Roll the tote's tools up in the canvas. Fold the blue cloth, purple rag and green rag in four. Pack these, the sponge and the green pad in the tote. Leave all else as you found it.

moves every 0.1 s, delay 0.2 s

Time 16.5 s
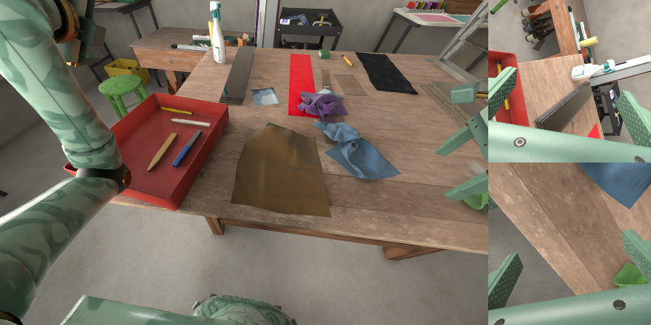C551 R609569297500600500547500588110e640526234 L433522354480532593553424538110e429576299 E508552

hold
hold
L499499503
L499496504
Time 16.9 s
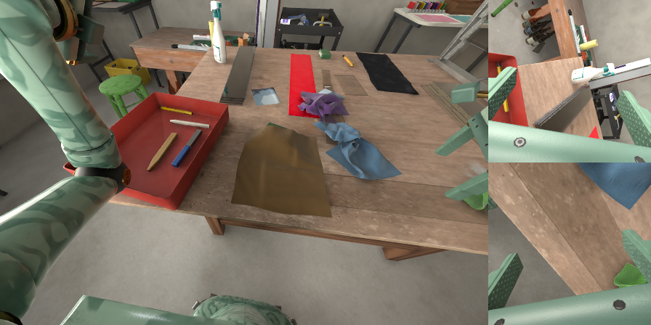C551 R609568297500600500547500588110e640526234 L432521354478532592553424538110e429575299 E508552

L500494504
L501494503500500500500
hold
hold
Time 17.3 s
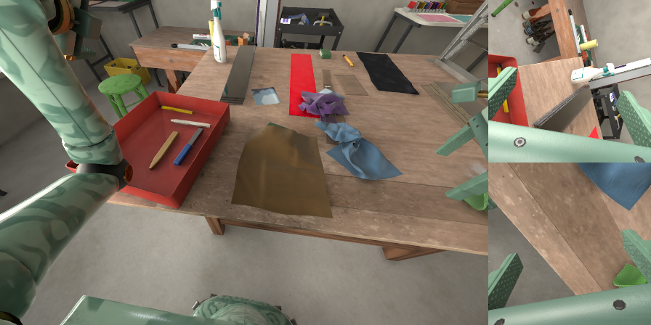C552 R609568297500600500547500588110e641526233 L432519355478532592553424539110e431572300 E508552

hold
hold
R500499499 L500498499
R500494499e500498500 L499494498e517497500
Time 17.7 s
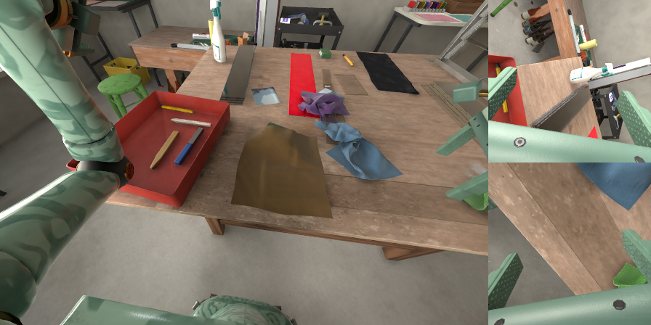C552 R609568297500600500547500588110e641525233 L433519355478532592553424539110e431572300 E508552

R500487499e499493499 L499487498e529492498
R500481498501500500500e498485498 L500480497e531484494
R499476498e497480498 L500475497e529478492
R499471499e497478499 L500471498e528473492
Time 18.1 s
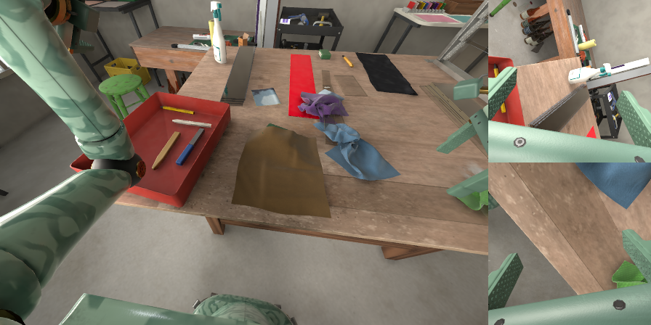C552 R610567298500600500547500588110e641527234 L433518356479532592553424538110e438573301 E508552

R500471500e496477500 L500472499e524471492
R500475500e497477499 L500475499501500500500e517475491
R500478499e497478498 L500478499e512478491
R499480499e497480498 L500480499e510479491
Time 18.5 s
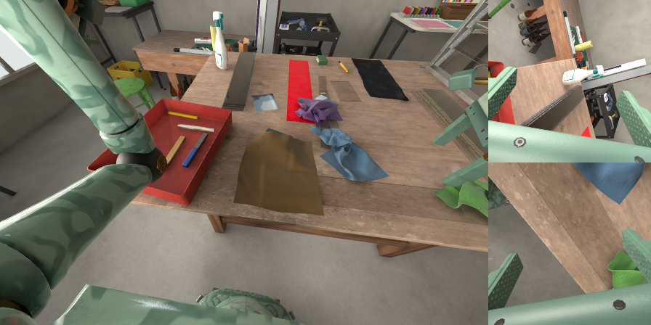C552 R610566304500600501547499588110e640527239 L433516361479531593553424538110e452571304 E508552

R500480500e497480499 L500480500e510478491
R500479500e497479499 L500479500e511477491
R500479500e497479499 L500479499e511476491
R500479500e497480499 L500480499e510477491
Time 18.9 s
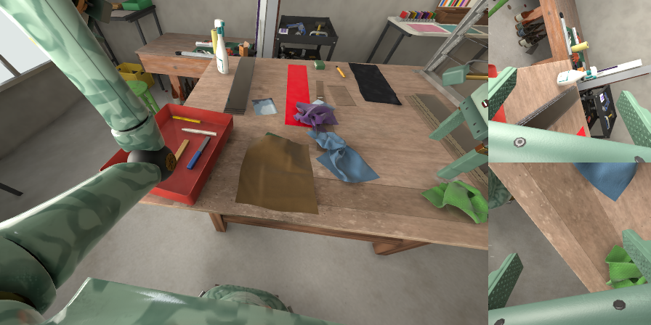C552 R611566307500600501547499588110e639529242 L434516365479531593553424538110e456572305 E508552

R500479500e497480499 L500480500499500500500e511476491
R500479500e497479499 L500480501e513474491
R500479500e497478499 L500480500e515474490
R500481500e497479499 L500481500e517475489
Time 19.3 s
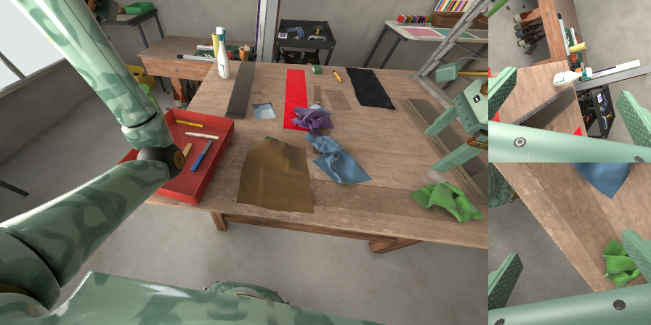C552 R612567312500600501547499588110e638528246 L435517370479532592553424538110e462569305 E508552

R500485500e497481499 L500485501e517478488
R500491500499500500500 L500492501e518483490
R499497500 L500498500e516491494
R499500500 L500501500499499500500
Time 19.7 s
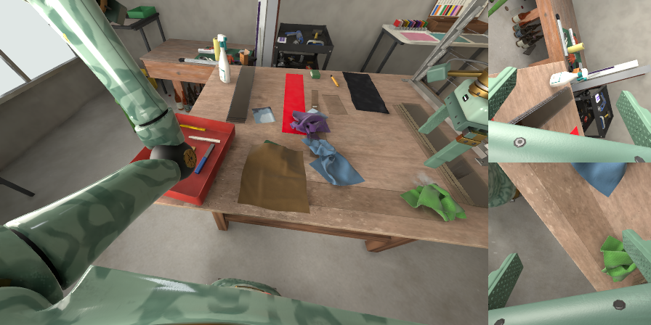C552 R612569315500600501547499588110e638530249 L435520374479532593553424538110e468569305 E508552

L500499500
hold
hold
hold
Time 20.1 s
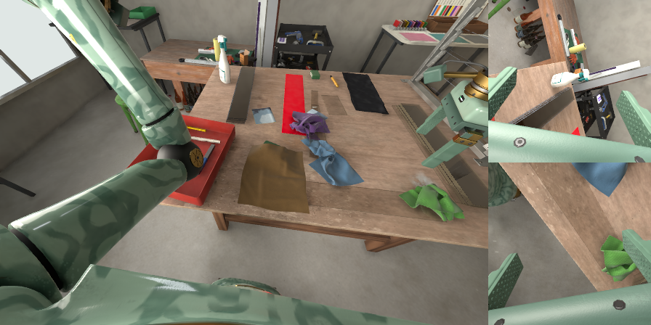C552 R612569316500600500547500588110e638529250 L435520374478532592552424539110e472567303 E508552

L503496501501502502500
L508489502501504507500
L516481503501507512500e492496505
L524474503502510518500e487494507
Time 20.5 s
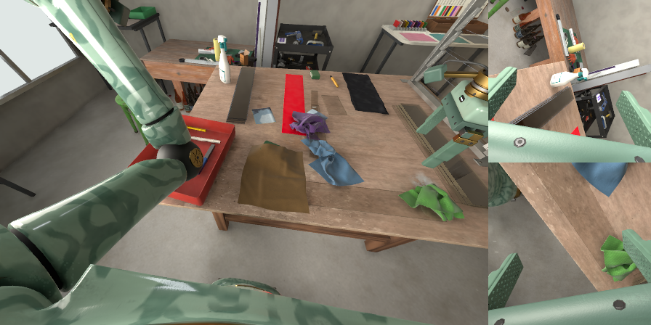C552 R612569316500600500547500588110e638529250 L437518374479531593556426537110e472567304 E508552

L532471504502514523500e484493508
L541469504501517529500e482490510
L550470504500519535500e479487511
L558475503500521540500e477485511
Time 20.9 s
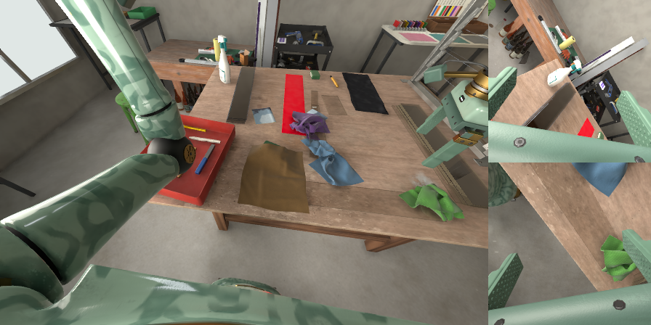C552 R612569316500600500547500588110e638529250 L447509376486525596578444526110e468565306 E508552

L564483502499524544500e475483511
L568496501498526548500e473481510
L569512500495528551500e472479509
L564529498492529552500e471477508
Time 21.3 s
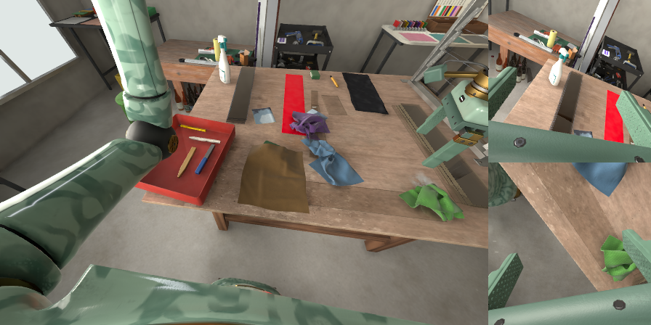C552 R612569316500600500547500588110e638529250 L472500377502523597600499498110e459559310 E508552

L553546498488529553500e470476507
L536561498484528552500e469475505
L515572498480526549500e469476502
L494577497476524546500e468477500
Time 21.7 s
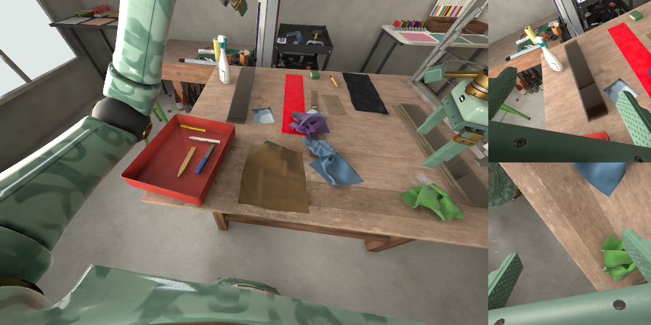C552 R612569316500600500547500588110e638529250 L497518377515547587559566454110e444547314 E508552

L475577494473521541500e470477499
L462573491470518534500e470478497
L458564486469515526500e472478495
L461552480469513518500e478480495
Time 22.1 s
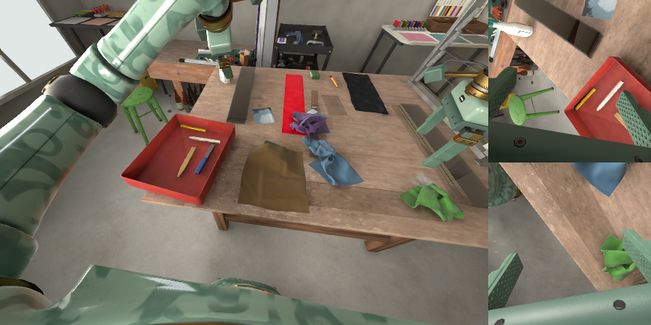C552 R612569316500600500547500588110e638529250 L489550375499580560499560420110e432538313 E508552

L469539476471511510500e483482495
L479528475474509503500e487484496
L487518476478506498500e489486496
L494511479481505496500e492489496
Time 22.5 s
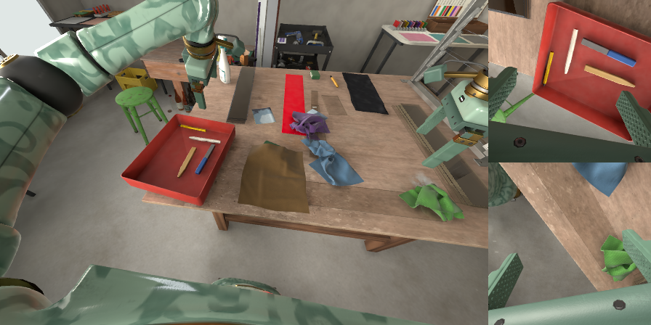C552 R612569316500600500547500588110e638529250 L476568366492597525477522405110e424531312 E508552

L497506482485503495500e496490498
L499504486489502496500e498493499
L499501491493501497500e498495499
L500500496
